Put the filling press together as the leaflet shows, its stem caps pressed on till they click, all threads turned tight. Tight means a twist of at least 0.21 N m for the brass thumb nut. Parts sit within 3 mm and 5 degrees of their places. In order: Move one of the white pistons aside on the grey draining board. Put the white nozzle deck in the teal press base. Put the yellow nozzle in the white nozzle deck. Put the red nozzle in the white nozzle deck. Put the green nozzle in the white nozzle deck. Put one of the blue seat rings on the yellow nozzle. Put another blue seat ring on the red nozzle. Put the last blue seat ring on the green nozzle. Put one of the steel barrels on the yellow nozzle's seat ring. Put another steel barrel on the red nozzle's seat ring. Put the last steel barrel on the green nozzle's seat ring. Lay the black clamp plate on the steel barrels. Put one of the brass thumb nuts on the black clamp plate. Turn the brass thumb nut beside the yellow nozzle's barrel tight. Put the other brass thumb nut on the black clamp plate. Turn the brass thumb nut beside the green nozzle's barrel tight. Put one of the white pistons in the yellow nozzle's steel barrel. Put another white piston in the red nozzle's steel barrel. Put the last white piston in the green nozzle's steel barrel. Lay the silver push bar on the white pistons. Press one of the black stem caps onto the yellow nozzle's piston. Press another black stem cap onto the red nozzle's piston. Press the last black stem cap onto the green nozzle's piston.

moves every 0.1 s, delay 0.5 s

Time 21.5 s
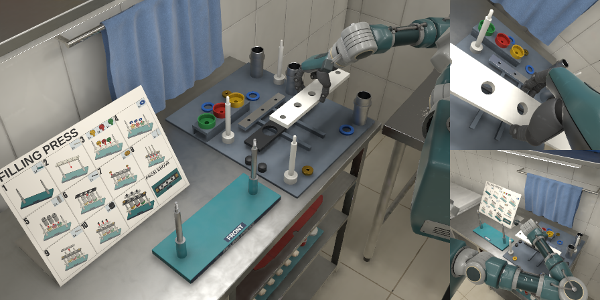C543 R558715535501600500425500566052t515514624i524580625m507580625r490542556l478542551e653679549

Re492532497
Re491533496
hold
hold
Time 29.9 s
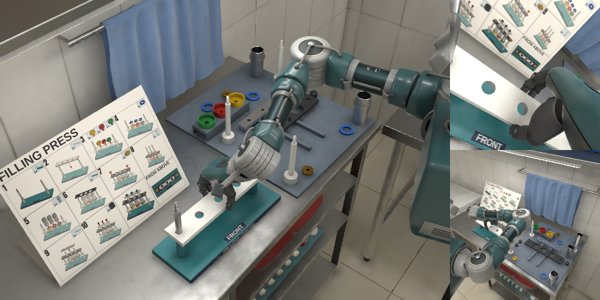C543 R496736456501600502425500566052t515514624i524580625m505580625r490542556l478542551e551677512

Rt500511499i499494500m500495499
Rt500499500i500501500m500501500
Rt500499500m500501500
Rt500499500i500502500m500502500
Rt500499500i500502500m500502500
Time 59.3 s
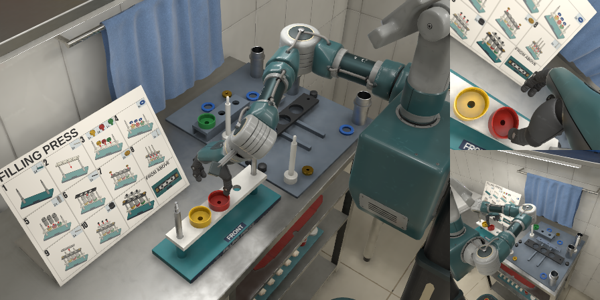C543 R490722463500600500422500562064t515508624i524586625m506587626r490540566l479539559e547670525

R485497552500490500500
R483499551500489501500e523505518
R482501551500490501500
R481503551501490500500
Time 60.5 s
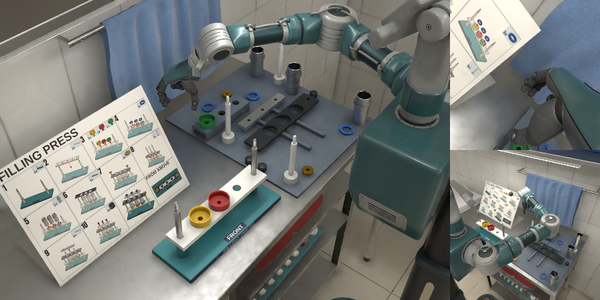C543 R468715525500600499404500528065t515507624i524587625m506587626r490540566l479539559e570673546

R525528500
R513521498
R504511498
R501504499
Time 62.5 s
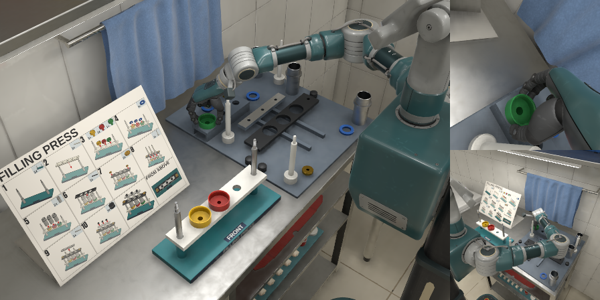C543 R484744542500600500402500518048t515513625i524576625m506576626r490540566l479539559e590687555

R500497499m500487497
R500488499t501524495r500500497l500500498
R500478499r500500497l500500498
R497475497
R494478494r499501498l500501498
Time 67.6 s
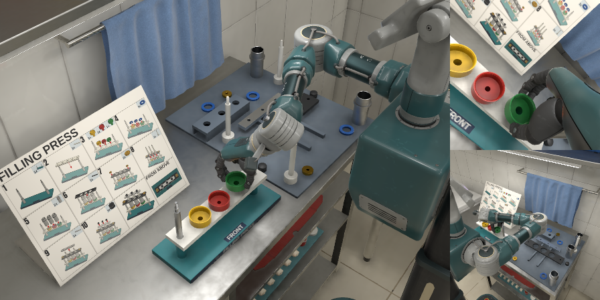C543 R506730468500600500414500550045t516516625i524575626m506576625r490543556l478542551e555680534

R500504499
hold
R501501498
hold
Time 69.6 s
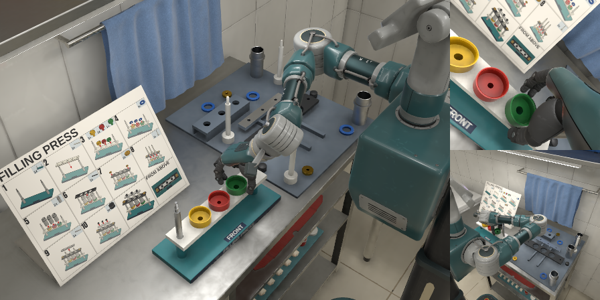C543 R506734468500600500414500550063t516508625i524585626m506586626r490540562l478540556e555682534

R499482498
R500486499l500500501
R500493499l500499501
hold
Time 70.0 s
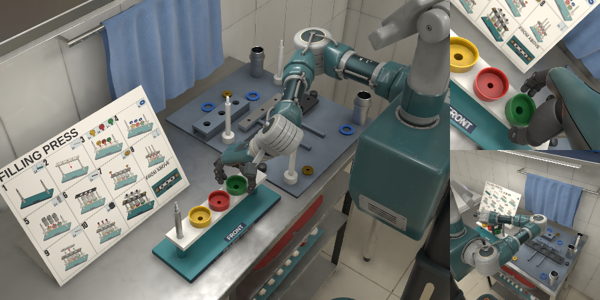C543 R506734468500600500414500550063t515508625i524585626m506586626r490540565l478540558e555682534

hold
Ri500501500m500499499
Rt500495501i498506501m499488496
Rt500488500i495513500m499470481
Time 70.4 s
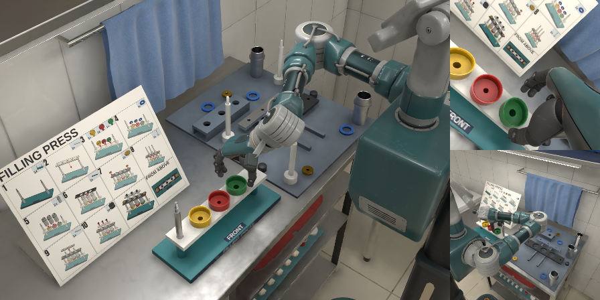C543 R506727468500600500414500550063t515508625i524585626m506586626r490540566l479540559e555677534

Rt500483499i494517499m500464464
Rt501485498i494513498m501473461
Rt500491498i496507498m501488473
Rt500497499
Rm500499494
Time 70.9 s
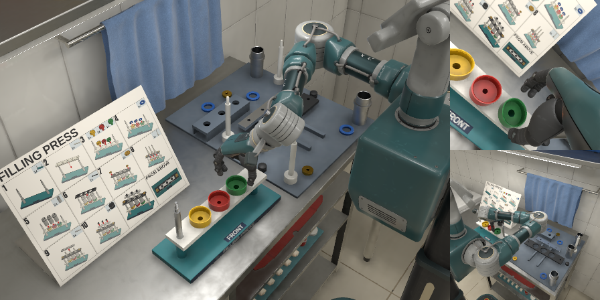C543 R506727468500600500414500550063t515507625i523588626m506582624r490540566l479539560e555677534

Rm500500495
R499494500t500505501i500495501
R496484503t500510501i500489501e502488502
R488479511500498500500t500514501i500489501
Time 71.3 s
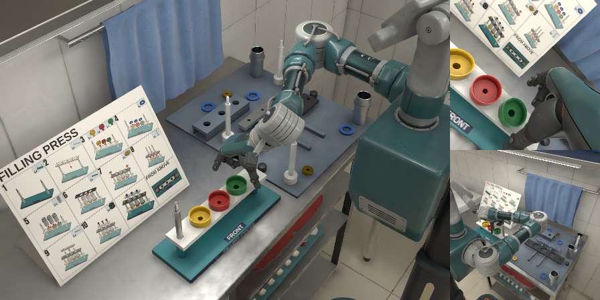C543 R506727468500600500414500550071t515489623i516605624m506544582r490540566l479539560e555677534

R477480521500496500500t500513497i500493498
R471487532500494500500t500512491i500492490
R468491540500491500500t501513483i500490484
R470496545500489500500i501490484e526499520
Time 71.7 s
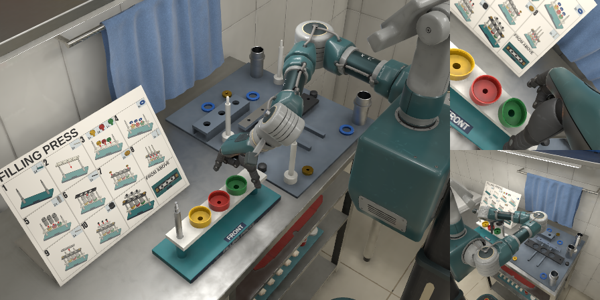C543 R506726468500600500413500550068t515489623i515602625m506543575r490540566l479539560e555677534

R474499548500488501500t500504492i500497493
R479501550500487501500t499500499i499500500
R482502552500486501500t500505499i500496500m500500499r500500499l500501499
R486506553500486500500t499502500i500498499m501500500r499500500l500501500
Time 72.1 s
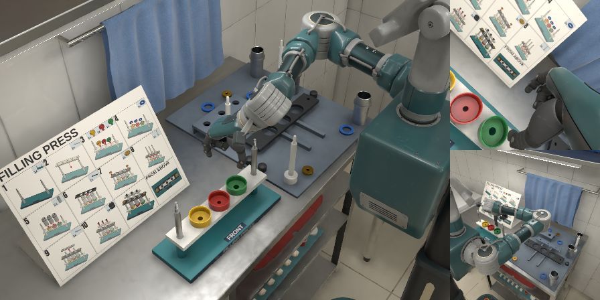C543 R497718476501600500411500546043t515507621i515587623m506543574r490540566l479539560e560672539

R489509553500485500500t500505499i501495498m500500498r500500499l500500499e523508512
R491512552500485501500t500498499i500501498m500500501r500500501l500500501e521508510
R494515552500485501500
R497519552500485500500
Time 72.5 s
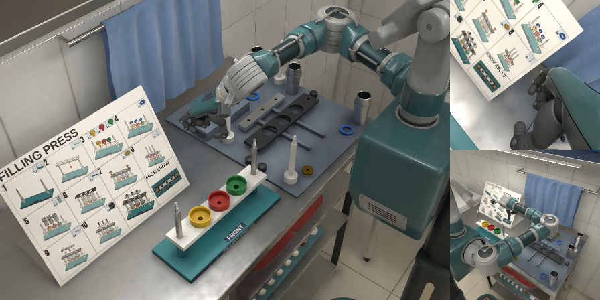C543 R486718496501600500404500530031t516515608i515579610m506543574r490540566l479539560e570673546

R499520551500485500500t500499500i500501500
R501521550500485501500
R505521550501486500500
R508521549501487500500
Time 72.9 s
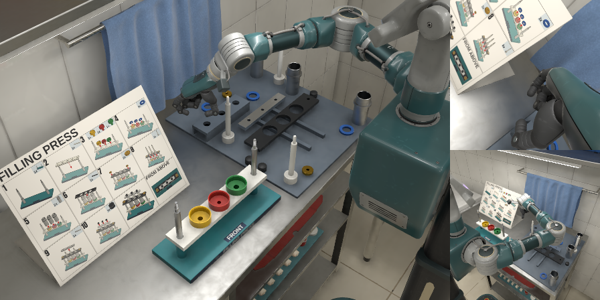C543 R480721519500600500400500509025t516519607i516575608m506543573r490540565l478539559e580676552

R510521548501488500500
R511524546501490500500
R512528541501492500500
R510529530500494500500
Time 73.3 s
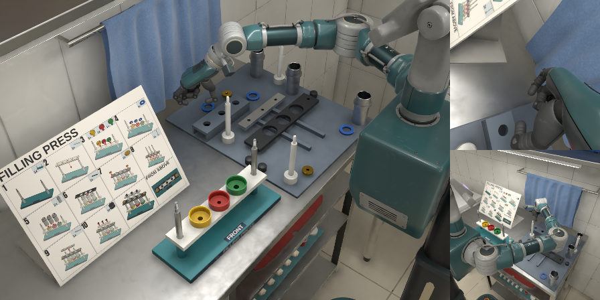C543 R478729541500600499401500487029t516517607i516577607m506543575r490540566l478539560e584683553

R507526517
R503517506
R501508501
hold
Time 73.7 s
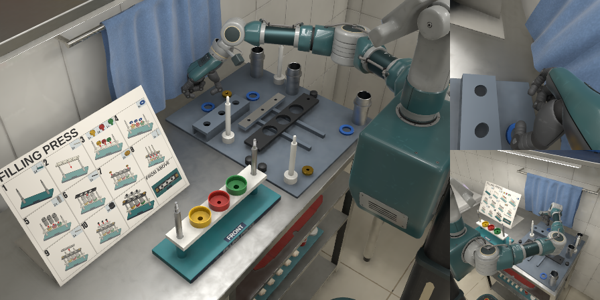C543 R481739562500600500404500471029t516517607i516577607m506543575r490540566l478539560e583690552

R501499498501500500500
hold
hold
hold
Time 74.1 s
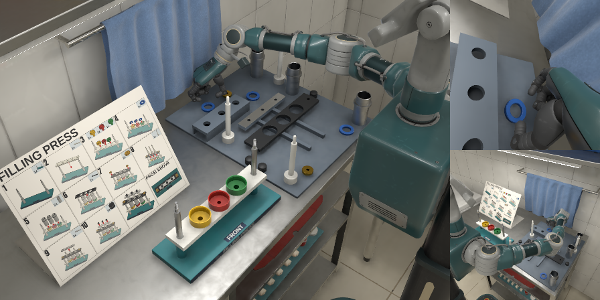C543 R484750572500600499406500466029t516517607i516577607m506543575r490540566l478539560e580695549

hold
R500499498
R500498498
hold
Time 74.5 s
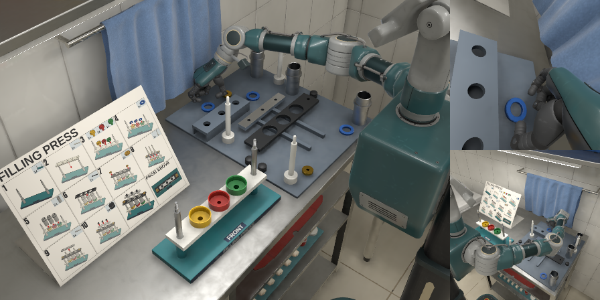C543 R484750572500600500406500466029t516517607i516577607m506543575r490540566l478539560e580695549

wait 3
R500505499
R499511498e495503496
R499514498e493504496
R499512498
R501512498
R501511498
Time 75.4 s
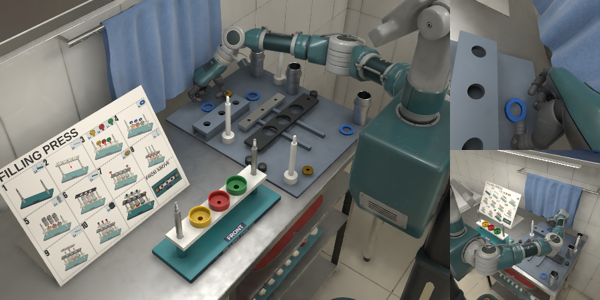C543 R484750572500600500406500466029t516517607i516577607m506543575r490540566l478539560e580695549

R501506499
hold
hold
hold
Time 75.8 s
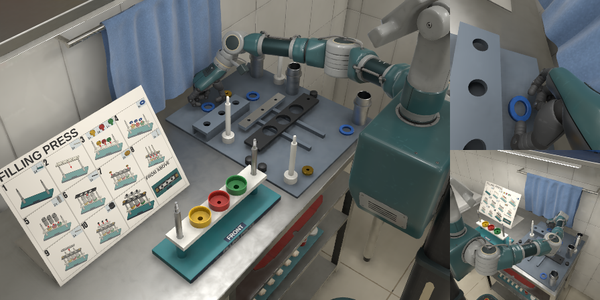C543 R483755572500600500406500466029t516517607i516577607m506543575r490540566l478539560e579697548

R500501498i500501501
hold
R501501498
Rt500505500i500496501
hold
Rt501504500i501495501
Rt500499500i500499500
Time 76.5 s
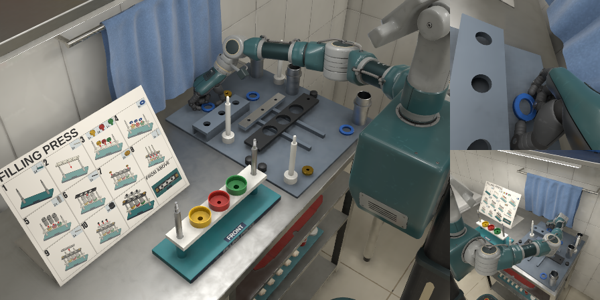C543 R483758572500600500406500466029t516517607i516577607m506543575r490540566l478539560e578698547

Rt500502499i500497499m500500498r500500498l501500498
Rt500503499m500500497r500500497
Rt500504499i500497500m500500497r500500497l501500497
Ri500497500m500500497r500500497
Rm500500497r500500497l500500498
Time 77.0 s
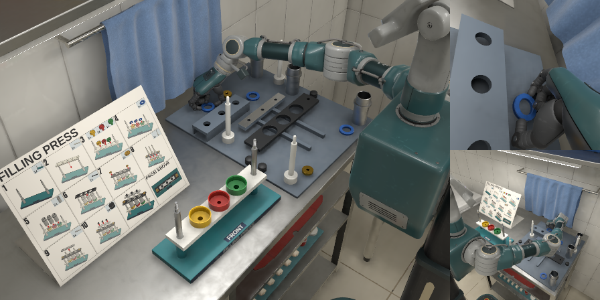C543 R483758572500600500406500466024t516520607i517574608m506543575r490540566l478539560e578698547

Rm500500497r500500497l500500498
Rm500500497r500500497l500500498
Rt501504499i501496499m500500497l500501498
hold
Rm500501498r500501498l500501498
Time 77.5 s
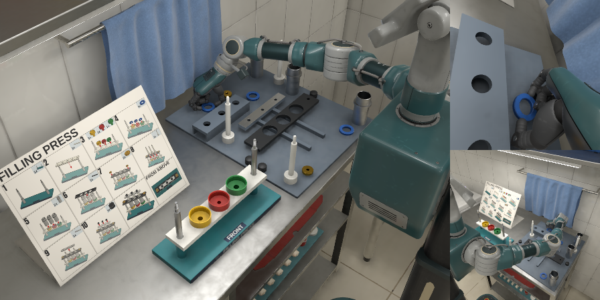C543 R483758572500600500406500466024t516520606i516574607m506544571r490540563l479539557e578698547

hold
R501493498
R501483498i500496500m500500499r499502499
R501470492
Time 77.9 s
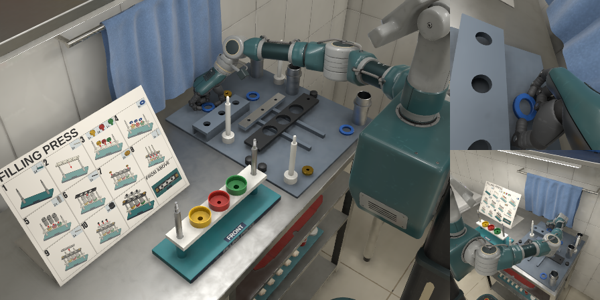C543 R483758572500600500406500466023t516520606i517574607m506544566r490540559l478541553e578698547

R503461481
R505459470500501500500
R505461463500502500500e520483511
R501464458e513483507
R496465457499502500500e505483504
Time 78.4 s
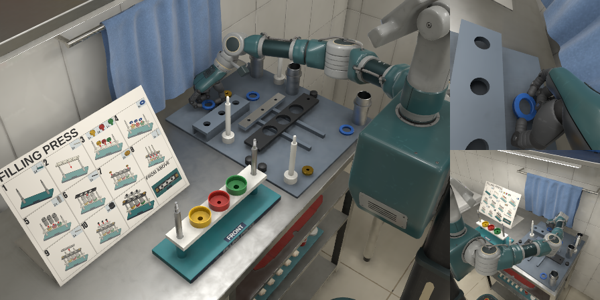C543 R484752571500600500406500466024t516520606i517574607m506545565r490542557l478541552e580696549

R492466457499502500500e497484501
R490467457500502500500e491485499
R488470454500502500500e486485497
R487477451500502500500e483487495
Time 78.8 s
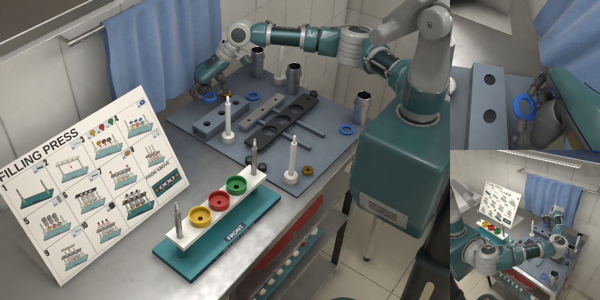C543 R486736557500600501405500468024t516520606i516574607m506544564r490543557l478541552e589689554

R489486449500502500500e483491494
R492498447500502500500e485496494
R495509447500502500500e486501494
R497515447500502500500e485505493
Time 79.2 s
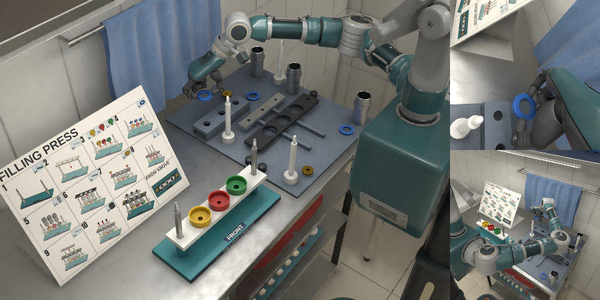C543 R483724541500600500405500470024t516520606i516574607m506544564r490543557l478541552e588683554

R498518449500502500500e484506492
R499519451
R500519458500501500500
R500517470
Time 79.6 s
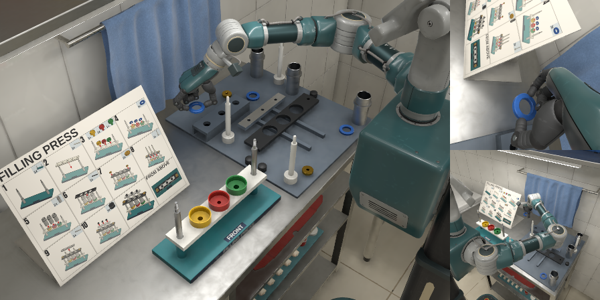C543 R479721517500600500404500474024t516520606i516574607m506544564r490543557l478541552e580679551

R500512483
R500506493
hold
hold
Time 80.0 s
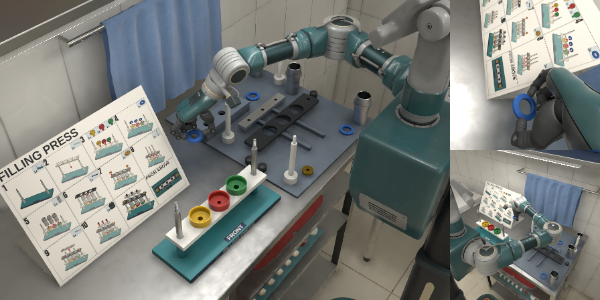C543 R479729498500600500403500476024t516520606i516574607m506544564r490543557l478541552e573682548

hold
B496501500
B484502499
B471504497
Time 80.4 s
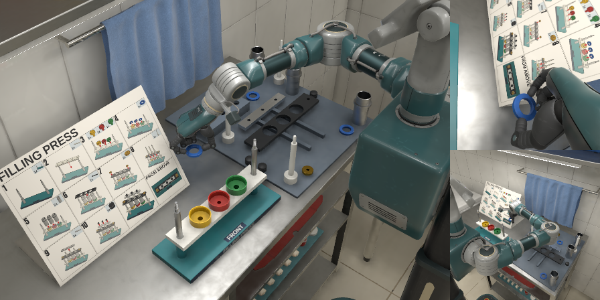C543 R479732494500600500403500476024t516520606i516574607m506544564r490543557l478541552e571684547

B466504497
B474503498
hold
hold
R497503502
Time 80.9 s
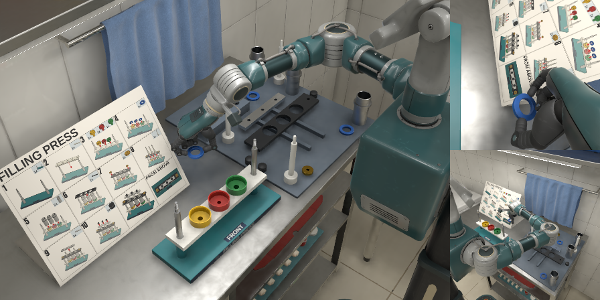C543 R482732490501600500403500476024t516520606i516574607m506544564r490543557l478541552e575684542

hold
hold
hold
hold
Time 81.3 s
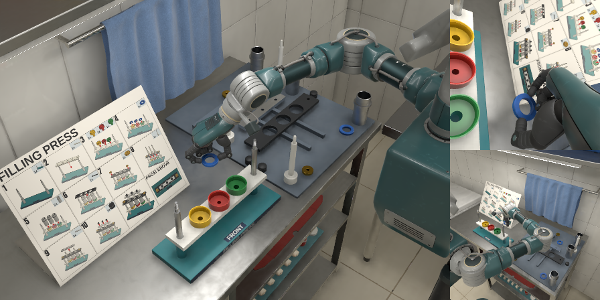C543 R489731485500600501403500477024t516520606i516574607m506544564r490543557l478541552e581684537

hold
R499497488
R497494475
R495491461500501500500
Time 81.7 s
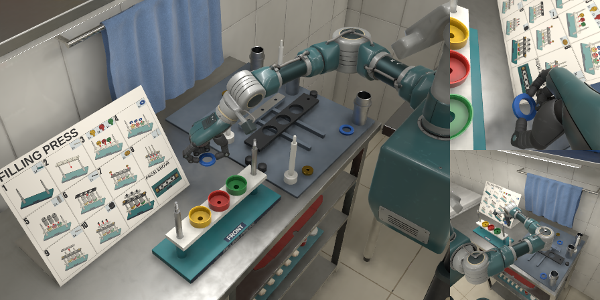C543 R488732485500600500403500477024t516520606i516574607m506544564r490543557l478541552e580684538

R494491454500503500500
R495494448500503500500
R495498446501503501500e470496475
R496503448501503501500
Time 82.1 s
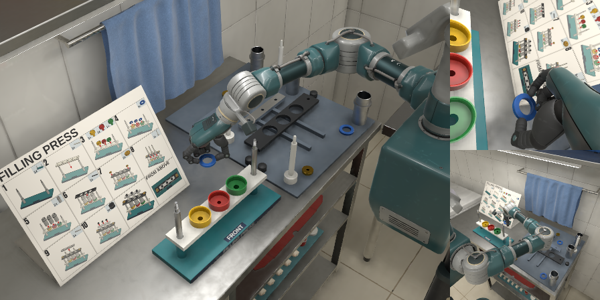C543 R487731481500600500403500477024t516520606i516574607m506544564r490543557l478541552e578683536

R496506452
R498509462500501500500
R499507473
R500504486
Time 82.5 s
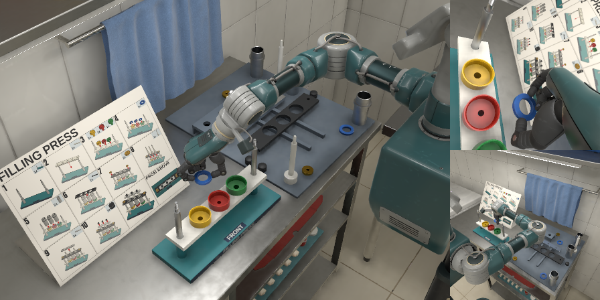C543 R486729464500600500402500480024t516520606i516574607m506544564r490543557l478541552e569683530

hold
hold
hold
hold
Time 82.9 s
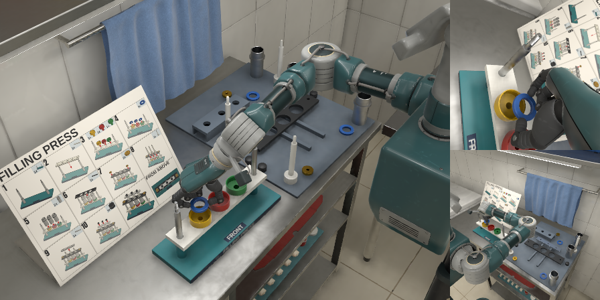C543 R484731445500600501402500483024t516520606i516574607m506544564r490543557l478541552e557684517

hold
R500500500
hold
hold
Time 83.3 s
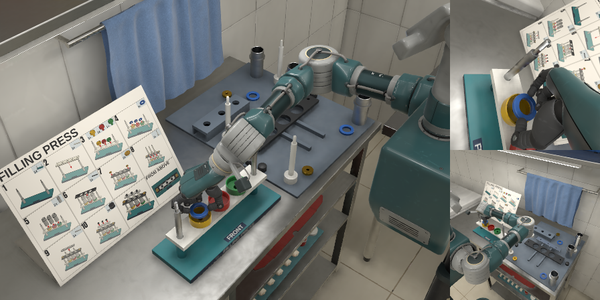C543 R484732444500600500402500482024t516520606i516574607m506544564r490543557l478541552e557684517

hold
R501502498
R502504498
R502504498
R501503499
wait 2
